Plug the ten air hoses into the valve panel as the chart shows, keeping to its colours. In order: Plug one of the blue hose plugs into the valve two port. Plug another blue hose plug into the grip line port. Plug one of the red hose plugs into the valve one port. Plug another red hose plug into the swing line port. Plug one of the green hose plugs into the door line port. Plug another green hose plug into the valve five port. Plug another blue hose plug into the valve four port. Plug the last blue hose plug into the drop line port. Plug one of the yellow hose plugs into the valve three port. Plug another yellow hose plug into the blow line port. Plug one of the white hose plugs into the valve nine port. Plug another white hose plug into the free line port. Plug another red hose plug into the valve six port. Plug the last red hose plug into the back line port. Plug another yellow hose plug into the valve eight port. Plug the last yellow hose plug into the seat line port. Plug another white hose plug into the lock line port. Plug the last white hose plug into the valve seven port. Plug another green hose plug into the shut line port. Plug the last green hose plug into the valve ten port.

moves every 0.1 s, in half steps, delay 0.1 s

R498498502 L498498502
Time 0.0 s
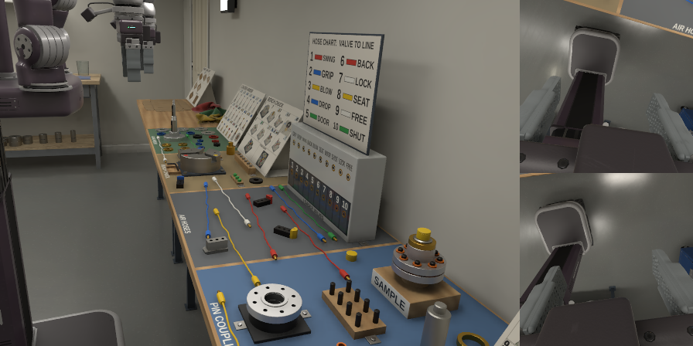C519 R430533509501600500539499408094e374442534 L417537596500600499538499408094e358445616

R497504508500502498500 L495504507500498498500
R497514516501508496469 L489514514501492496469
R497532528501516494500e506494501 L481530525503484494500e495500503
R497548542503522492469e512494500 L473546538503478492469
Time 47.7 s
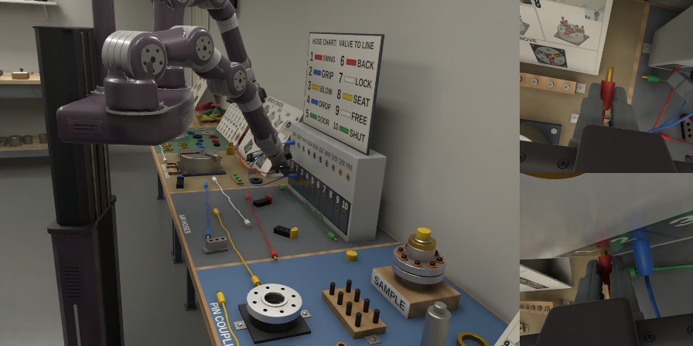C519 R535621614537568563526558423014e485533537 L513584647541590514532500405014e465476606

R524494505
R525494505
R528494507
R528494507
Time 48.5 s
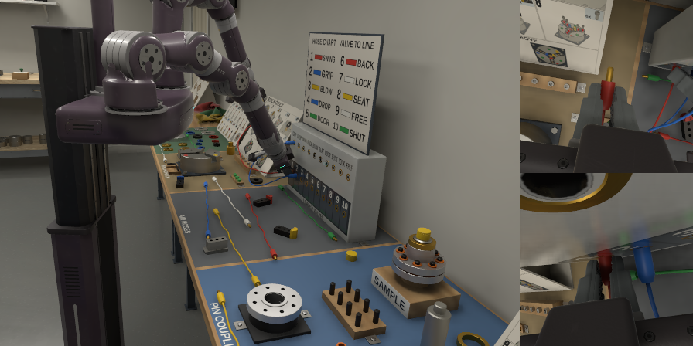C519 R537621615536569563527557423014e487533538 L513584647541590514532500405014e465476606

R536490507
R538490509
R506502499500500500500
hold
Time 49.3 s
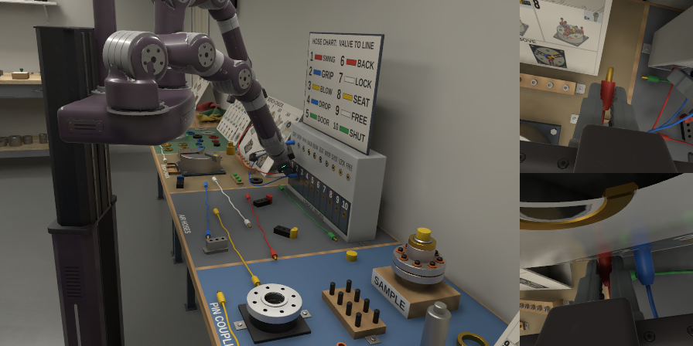C519 R537621615535569564527558423014e488532539 L514584647541590514532500405014e465476606

R503500495
R499500494
hold
hold
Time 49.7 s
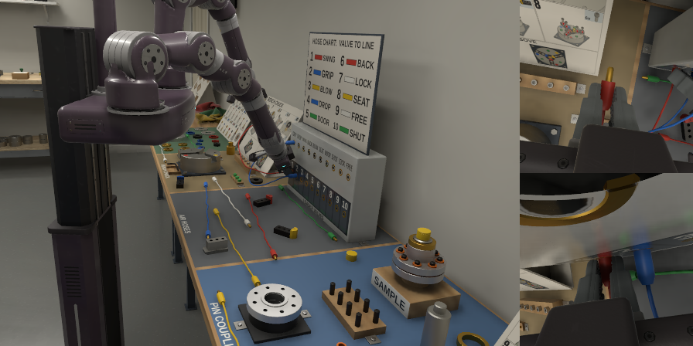C519 R537621615535569564527558423014e487532538 L514584647540590514532500405014e465475606

hold
hold
R498498498500500500500
hold
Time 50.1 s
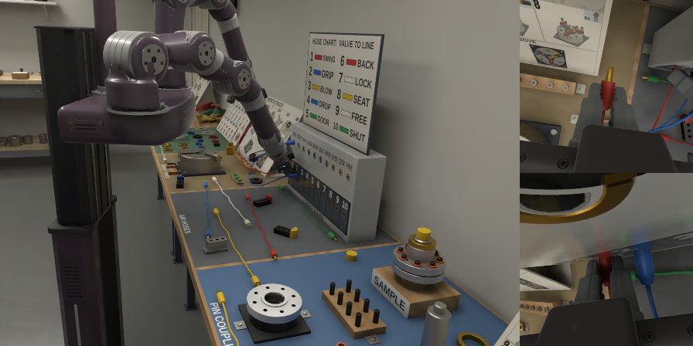C519 R537621615535569564527558423014e487532538 L514584647540590514532500405014e465475606

hold
hold
R498498498
hold
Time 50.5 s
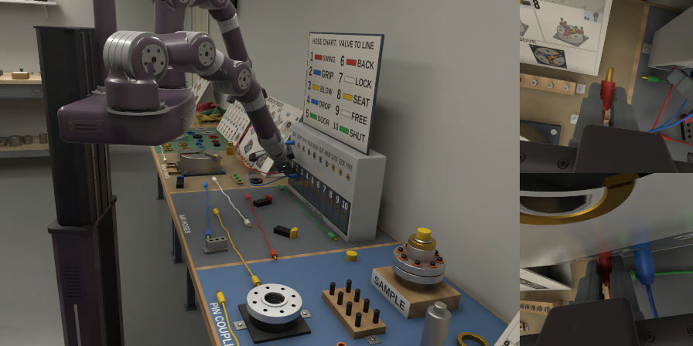C519 R537621615535569564527558423014e487532538 L514584647540590514532500405014e465476606

hold
hold
R498498498500500500516
hold
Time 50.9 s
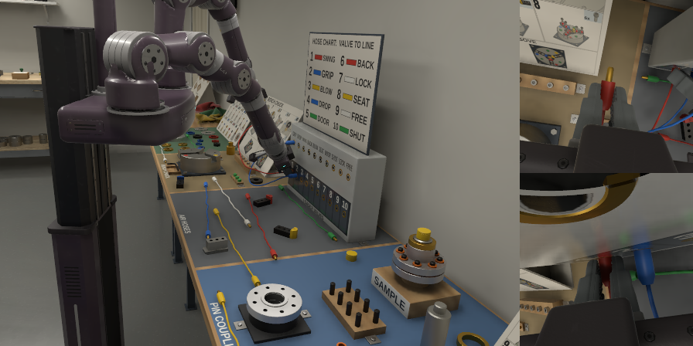C519 R537621615535569564527558423014e487532538 L514584647540590514532500405014e465476606

hold
hold
hold
R498496492
R497490486
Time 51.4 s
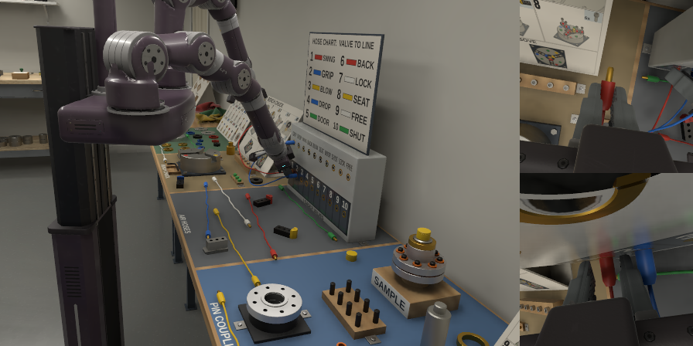C519 R537621615535569563527557423029e487532538 L514584647540590514532500405014e465476606

R495474475500502500500
R494454462
R492436451 L500498490
R490422441 L504498477
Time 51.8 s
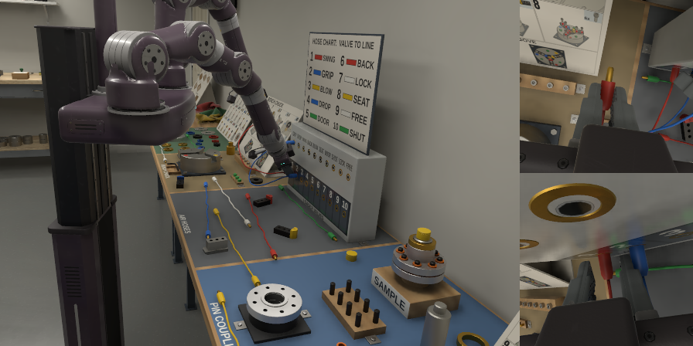C519 R536615609536569563526558423030e488520536 L514584647540590514532500405014e465476605

R491414435 L513500453
R490410431 L524502428
R491414426496500501500 L533502410
R493420424492500500500 L537502399
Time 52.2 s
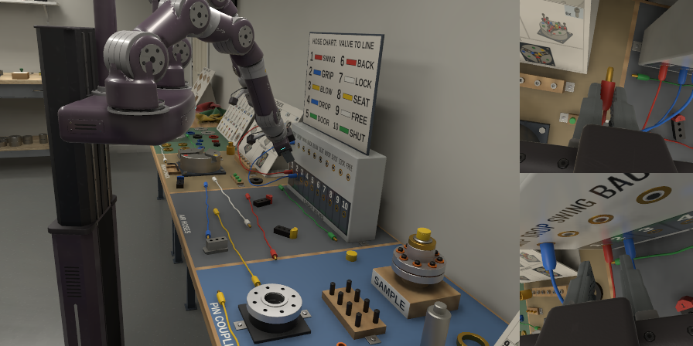C519 R535597596536569563526557423030e488497528 L518585636540590514532500405014e467475597

R498432419485498495500 L538504394
R503446412476498491500 L538504396
R507456405467500490500 L538504396
R510460400463500489500 L538504394
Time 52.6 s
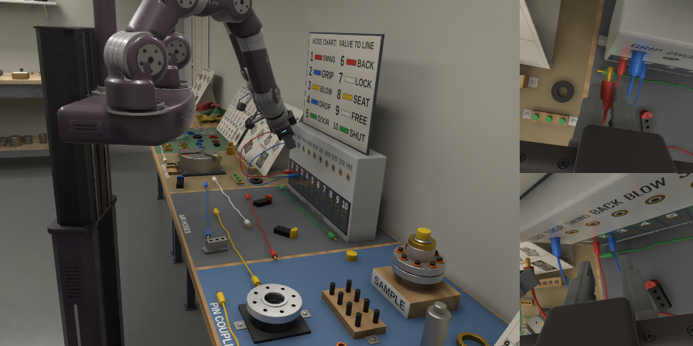C519 R535584578539575554529546416030e484481518 L526586614540590514533501405014e470476586

R509462404465500489500 L534508405
R507466413467500490500 L530512425500502498500
R506468417470500492500 L527516442
R511468412469500490500 L523524461
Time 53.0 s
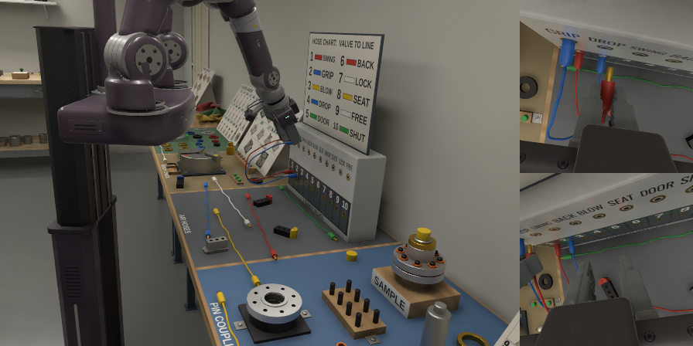C519 R536576559545582535532522408030e481471512 L533589596540590514532501405014e474478579

R509470414469500490500 L516528478
R507476431474500491500 L509522492
R503484453480502494500 L502510498
R499492474 L498502498
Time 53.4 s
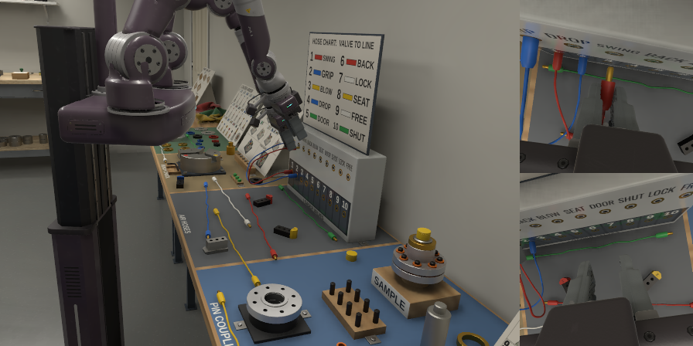C519 R539571544550584520533503406030e482462510 L537594592540590514532500405014e476483577

L498500498
hold
hold
hold
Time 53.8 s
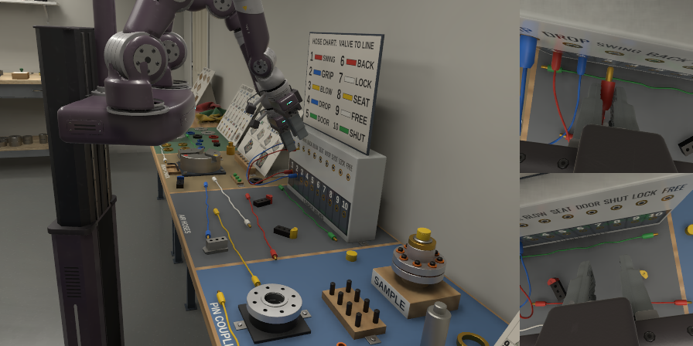C519 R538570542551584517532500405030e482461511 L537594592541590514532500405014e476483577

hold
L500496498
L502496500
L504498499
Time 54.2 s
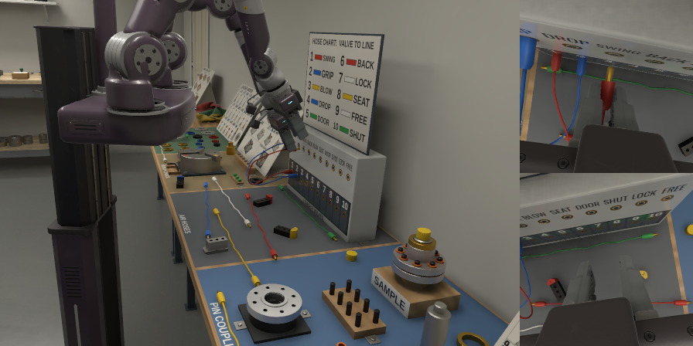C519 R539570542551584517532500405030e482461511 L537594592541590514532500405014e477483578

L504498499502500498500
L506498501
L506496501
L509496502
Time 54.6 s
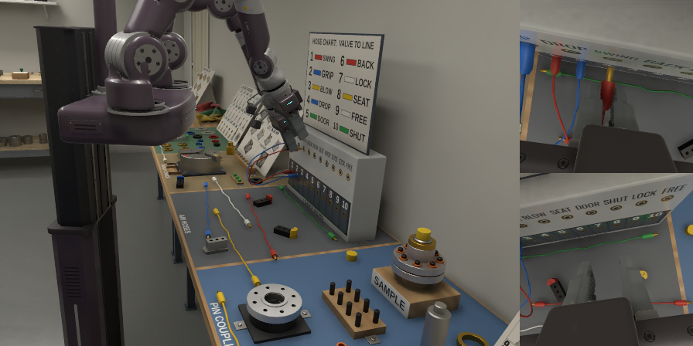C519 R539570542551584517532500405030e482461511 L539594592542590514532500405014e478484578

L509498502
L511498502
L508498500
L509496502
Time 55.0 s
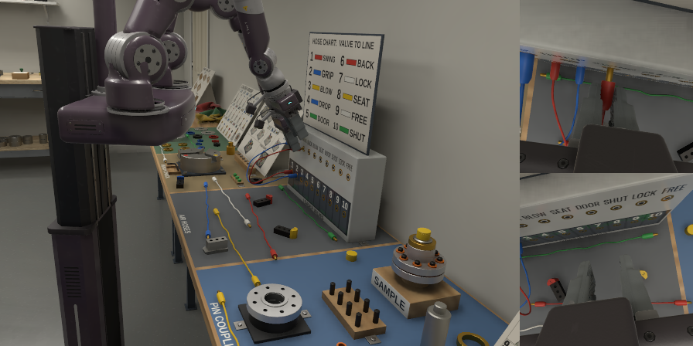C519 R539570542551584517532500405030e482461511 L541594593541590514532500405014e480483578

L511494504
L513494504
L517494505
L517494505
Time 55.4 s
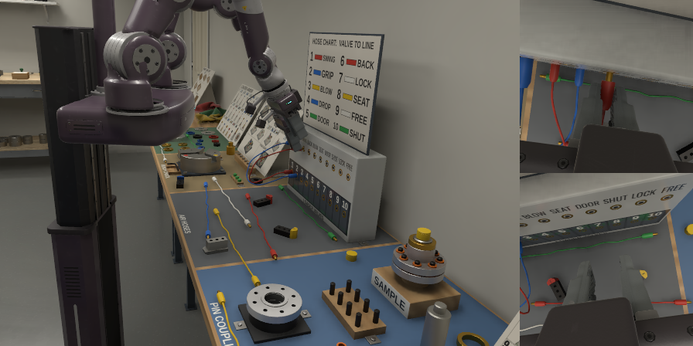C519 R538570542551584517532500405030e482461511 L542594593541590514532500405014e483483579

L515494505
L517494505
L520494506501500496500
L522492506
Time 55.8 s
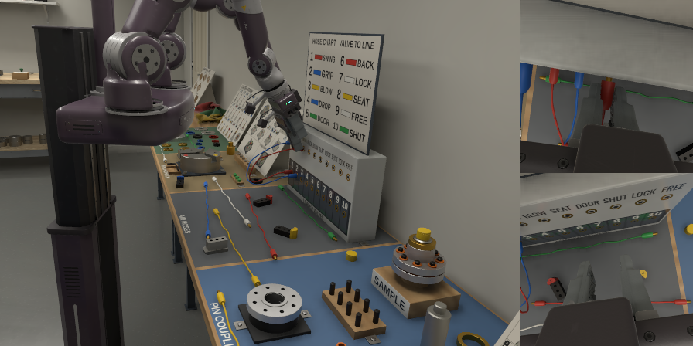C519 R538570542551584517532500405030e482461511 L543594593540591513532500405014e484483579

L524492507
L526492509
L526492507
L524492507
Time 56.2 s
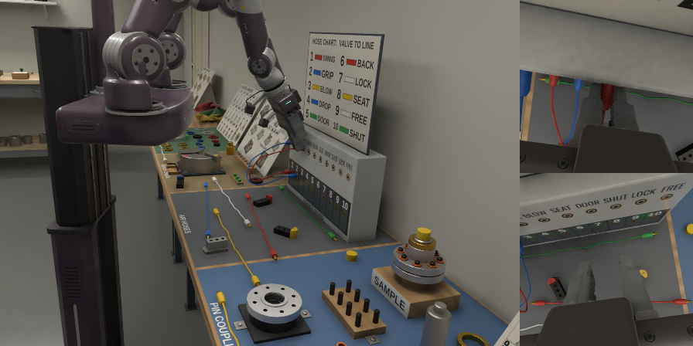C519 R538570542551584517532500405030e482461511 L544594594540591513531500405014e485482580

L526492507
L528492509
L531490510
L535490511
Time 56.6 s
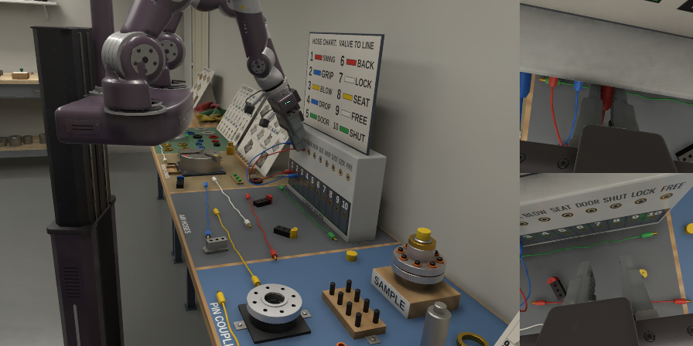C519 R537570542551584517532500405030e482461511 L544594594539591513531500405014e487482580

L537490511
L537490511
L539490513
L506502501500500500500
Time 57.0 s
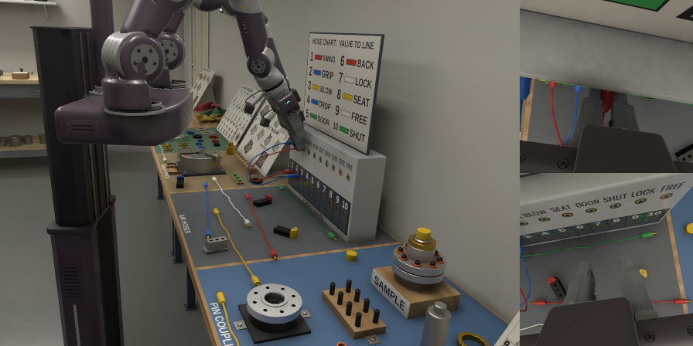C519 R537570542551584517532500405030e482461511 L544594594539591513531500405014e489482580

hold
hold
L506502501
hold
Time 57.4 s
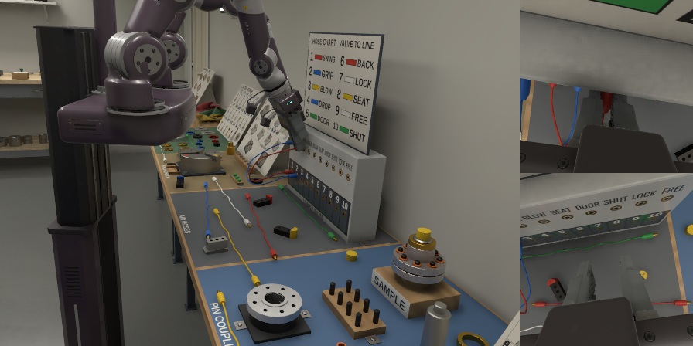C519 R539570542551584517532500405030e483461511 L544594594538592513532500405014e488481580

hold
L502502500
L498502498
L496502499
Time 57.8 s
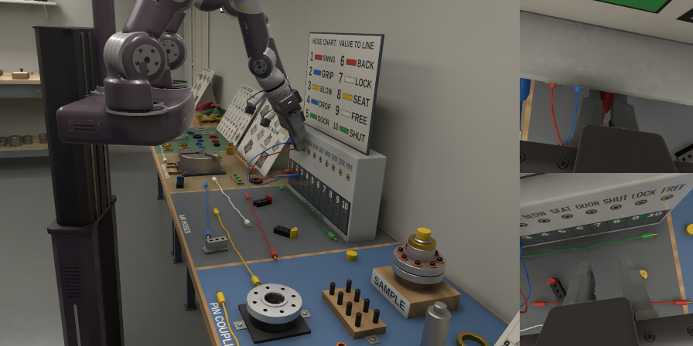C519 R539570542551584517532500405030e482461511 L544594594539591513531500405014e487482580

hold
hold
L498498498500500500500
hold
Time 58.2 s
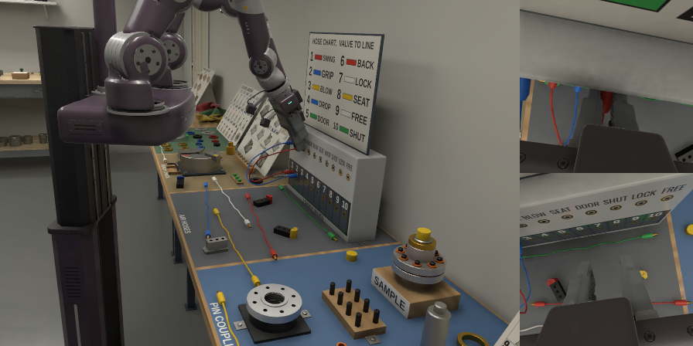C519 R539570542551584517532500405030e482461511 L544594594539591513531500405014e486482580

hold
hold
L498498498500500500516
hold
hold
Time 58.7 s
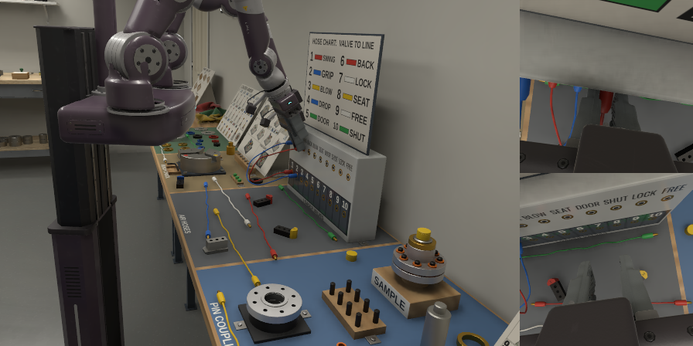C519 R539570542551584517532500405030e482461511 L544594594539591513531500405030e486482580

hold
hold
L493488495
L487474495
R499502496500502500500 L478454494500498502500
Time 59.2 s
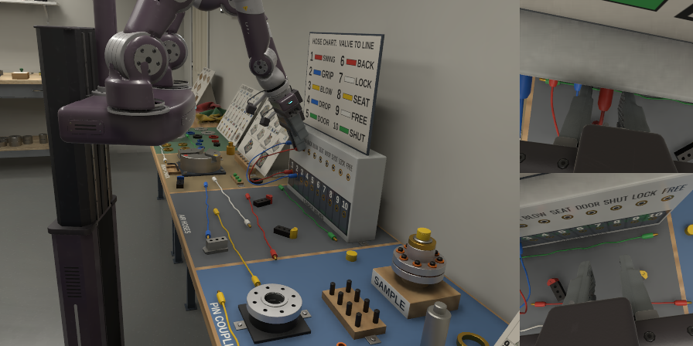C519 R539570542551584517532500405030e482461511 L543592594539591513531500405030e485479580

R499506494502506500500 L473438495500494500500
R504514491502514500500 L473442499500484500500
R507524486502522500500 L475456505502476500500
R513536481504528499500 L478472511502470500500
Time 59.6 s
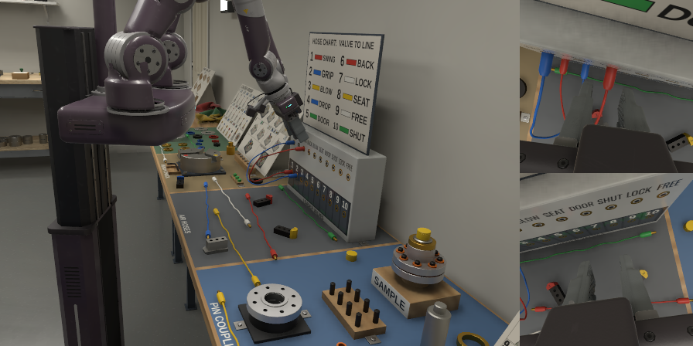C519 R540574541552584513523501403030e484464512 L538581594538591517541500409030e481468578

R514542479504532499500 L481482516502464498500
R514542479504534499500 L479484516502462498500
R512542479504534497500 L479484516502462498500
R512542479505534497500 L479486516504462499500
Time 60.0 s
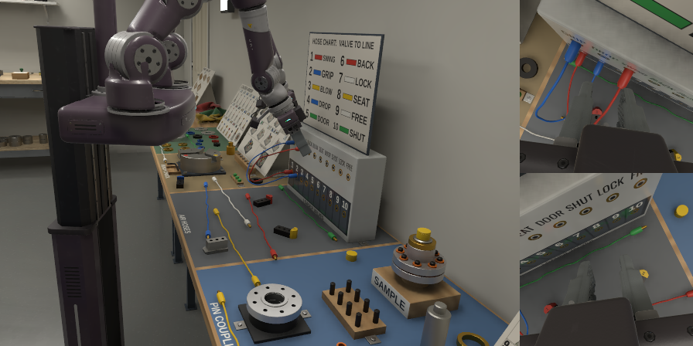C519 R543583537554584503499504400030e489472517 L534577598534590527564499423030e479465577

R512544477505534497500 L477488517504462499500
R514544477504534497500 L479486516504464499500
R514542477504534497500 L479484516504464499500
R512542479504534497500 L478486515504462499500e499494496
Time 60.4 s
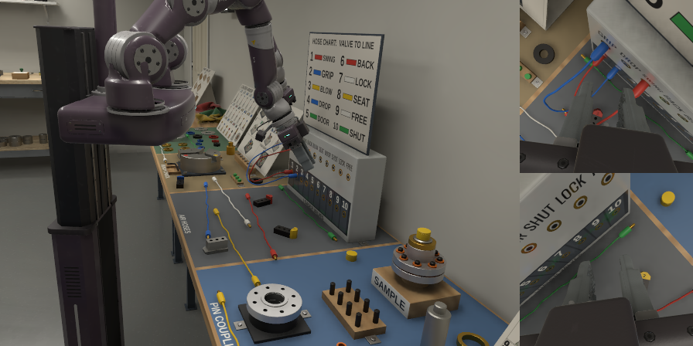C519 R547593532555583491474507404030e494481520 L530575602525589537582500443030e480463576

R512542479504534497500 L478486515504462497500e499496496
R512542479503534495500 L476486515504462499500e502496498
R512542479503534495500 L476486515504462499500e504496499
R512542479503534495500 L478486515504464499500e504498499
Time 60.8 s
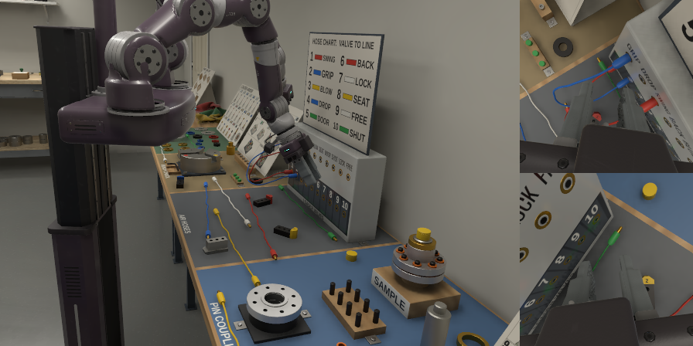C519 R550603528553582479451510414030e498491523 L526572605515588544595500468030e480462575

R514542479503534495500 L478484515504464499500e504498501
R512542479503534495500 L476484515504462501500e507496503
R512542479503534495500 L476486515504462501500e509498502
R515544483503532495500 L478494513504466501500e511502504
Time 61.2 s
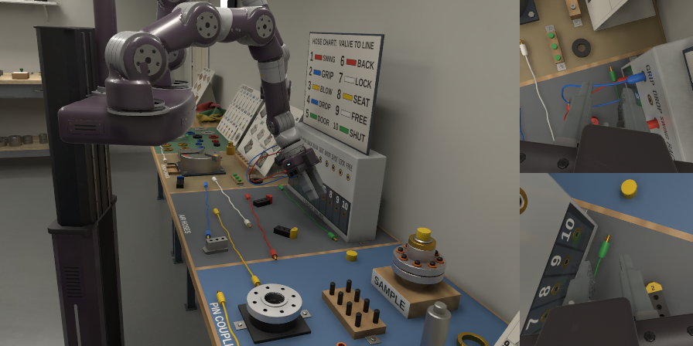C519 R553612524549581468431514429030e502502525 L521569609502587549600501495030e481461576

R517548484503528495500e508532500 L482502512502470500500e511510506
R521552492502520498500 L485518509502478500500
R526556499500512498500 L489534504502486500500
R525548503 L494536499
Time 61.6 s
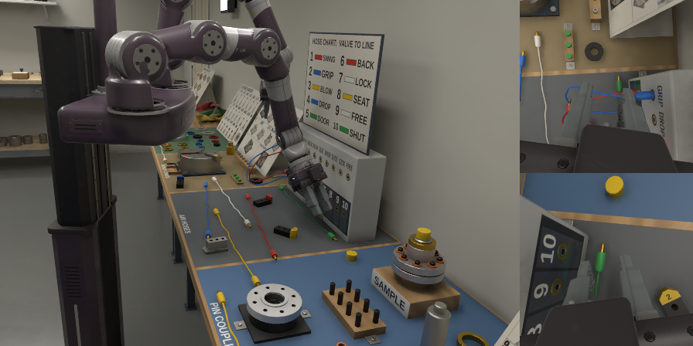C519 R557623522544581461420515442030e505516525 L519573611494587549599501512030e484465577

R519532504 L496528499
R511516504 L495516497500500500500
hold
hold
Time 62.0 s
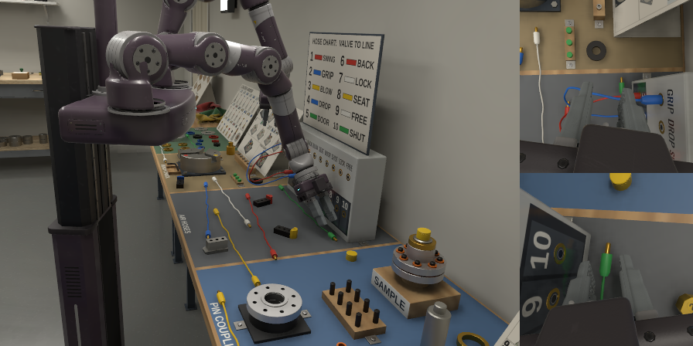C519 R560628523544581461420515442030e506522524 L518578611493587549599501513030e486468577

hold
R507514496502500500500 L500498498
R516530497
R513536495
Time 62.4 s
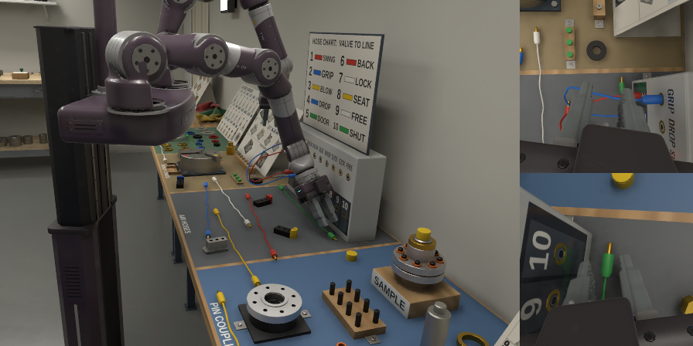C519 R562631523544581461420516442030e506526523 L518578611493587549599501513030e486468577

R507532496
R502526498
R500518500
R498510500
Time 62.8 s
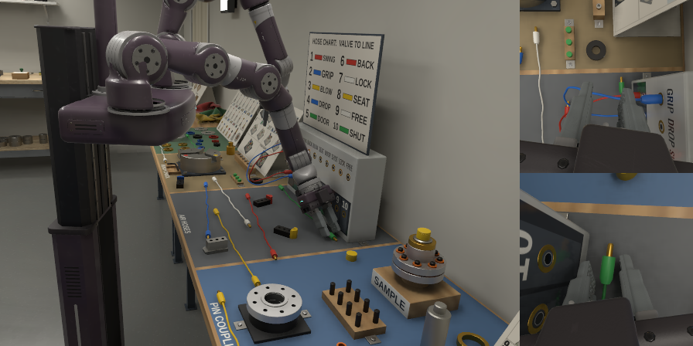C519 R563637522544581461420516442030e505533522 L518578611493587549599501513030e486468577

hold
R498504498502500500471
hold
R502504502
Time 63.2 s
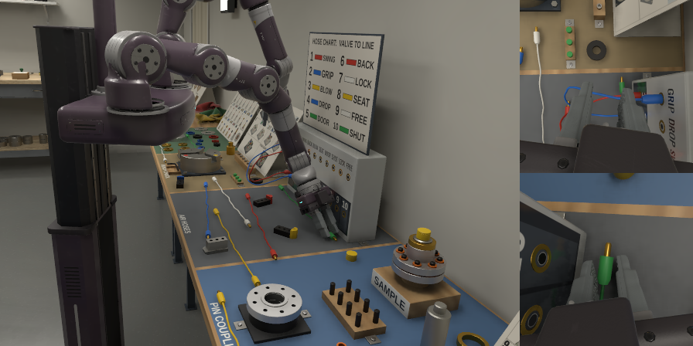C519 R563638522544581461420516442014e505534522 L518578611493587549599501513030e487468577

hold
hold
hold
R499492496
R498478492
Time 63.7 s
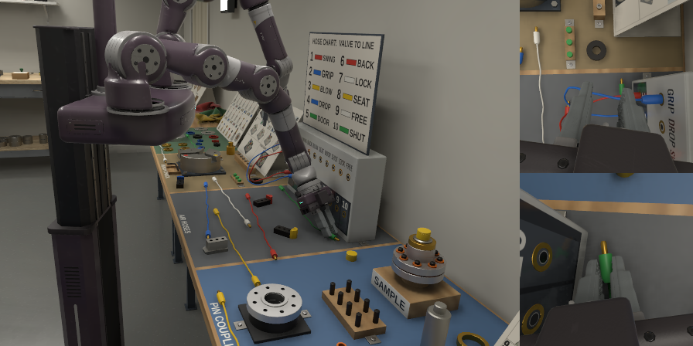C519 R563638522544581462420516442014e506533522 L518578611493587549599501513030e487468577

R495454487
R492438481 L497496495
R492426479 L501492484501500504500
R491424475 L506490468500500508500
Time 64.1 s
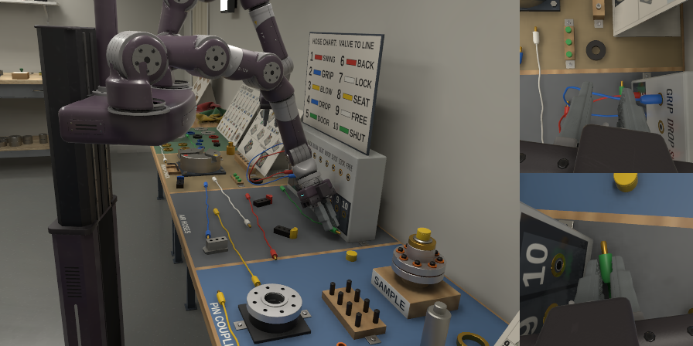C519 R563628520545581462420517442014e507519522 L518578611493587549599501513030e487468576

R490426471 L517488443499500515500
R489436464 L527488421498500521500
R485456448 L532490404496500523500
R480474433 L532494396496500523500
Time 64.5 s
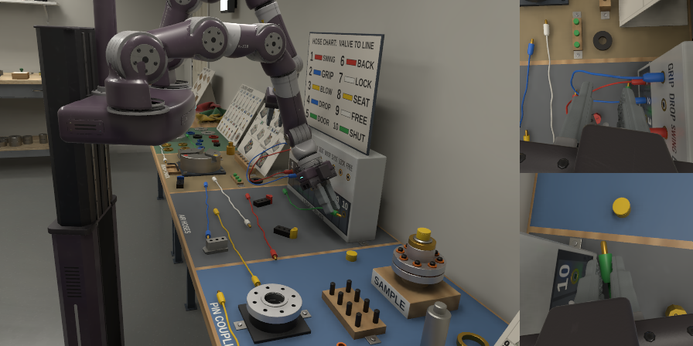C519 R561614514545581462421517442014e508504518 L523575598483586549598513512030e493470568

R476486421 L534498393496500521500
R473494416 L534502395497500517500
R472498414 L530518408
R472498414e505490446 L526540425500500500500e519530474
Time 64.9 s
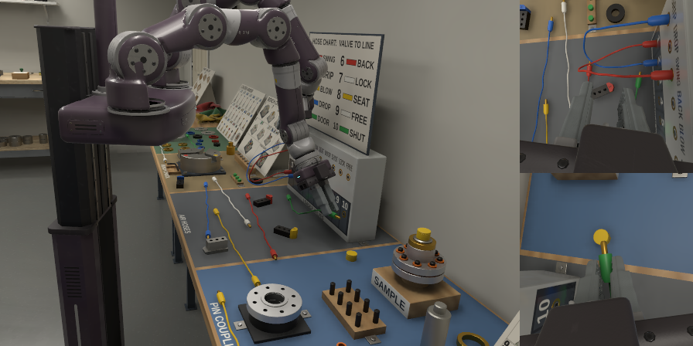C519 R556612498545581462420517442014e510499509 L530576575471583547596526512030e501478557

R472498414 L520570449500500492500
R472498414 L516592466502500487500
R475498417 L512606479500502482500
R476500421 L509612484500502480500
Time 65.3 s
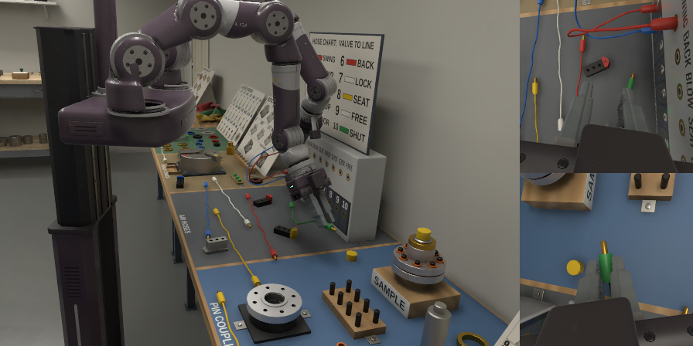C519 R551612479545581462420517442014e511497496 L535591565476584548597521512030e506491550

R479500437 L509612484500502480500
R483498455 L509612484502502477500
R491498475 L508606488500502480500
R496498491 L506596491500502482500
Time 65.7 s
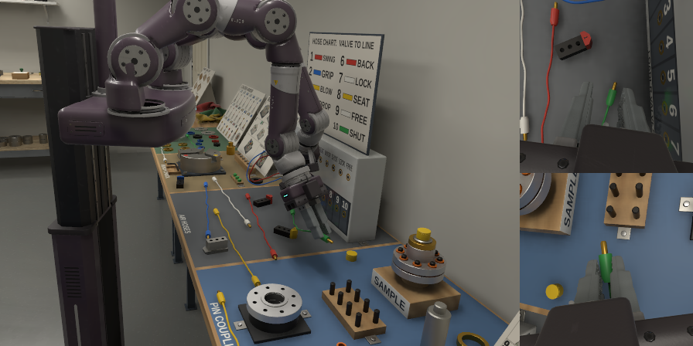C519 R548612467545581462420517442014e511497488 L537615562488586550599507512030e508509545

L505572493
L501548496498500492500
L502522498
Re502502500 L500506500e491512504
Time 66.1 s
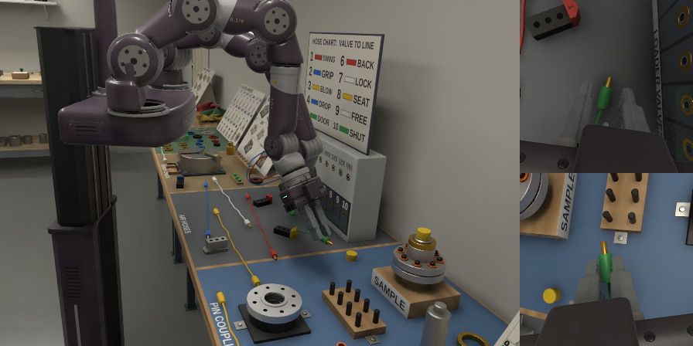C519 R547612467545581462420517442014e511497488 L538629560493586550599501512030e509518544

L498500502500502498500
hold
hold
L498498500
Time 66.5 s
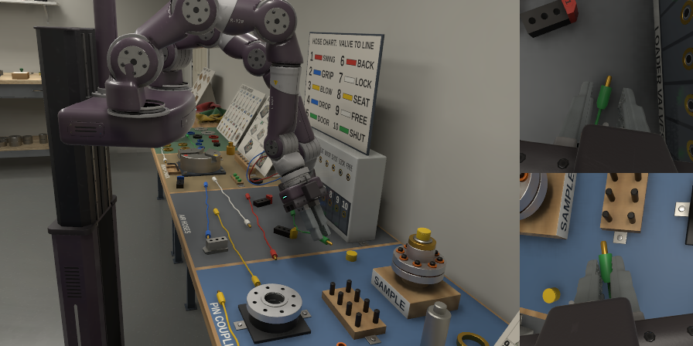C519 R547612467545581462420517442014e511497488 L538629560495587550599500511030e507519544

hold
L498498502
R496498503
hold
hold
